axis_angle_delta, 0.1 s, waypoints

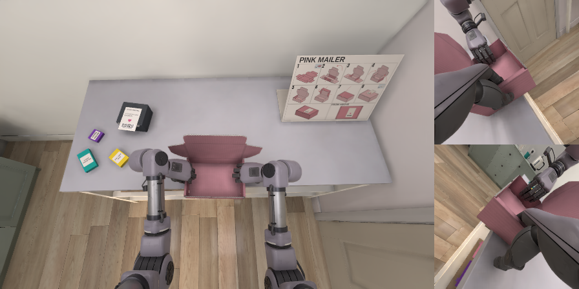R 371 -133 799, 15 -1 -99, 3 100 0, 59, tips 15 9 125, 24 83 125, 5 84 125, -14 84 121, -36 84 109. L 369 130 820, -4 1 -100, 6 100 1, 4, tips 24 -51 121, 22 -69 129, 5 -69 129, -13 -69 126, -33 -69 111. Base. Camera 217 -2 1605, 36 -1 -93, -3 -100 0

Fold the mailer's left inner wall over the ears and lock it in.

right position: -0.5 -0.4 -1.7; rotation: -1.00 0.03 -0.05 2.5; gripper: 6.0; thumb: 0.0 0.0 0.0; index: 0.0 0.1 0.2; middle: 0.0 0.0 0.0; ring: 0.0 0.0 0.0; little: 0.0 0.0 0.0
left position: -0.2 -0.1 -0.1; rotation: -0.67 -0.74 0.03 6.2; gripper: 0.0; thumb: 0.3 -2.8 -1.9; index: -0.1 1.4 -0.3; middle: 0.0 1.3 -0.4; ring: 0.1 0.8 -0.1; little: 0.1 0.3 0.0
base: 0.0 0.0 0.0
